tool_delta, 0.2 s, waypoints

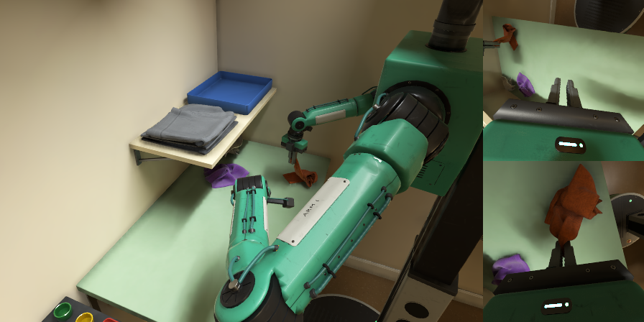R 250 823 1213, 0 100 1, 76 0 -65, 5. L 72 683 704, 19 87 46, -32 50 -80, 13. Base. Camera 953, 1 56 83, 100 -2 0

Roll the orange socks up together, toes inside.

R510491481500500500501 L500500500 B500500500
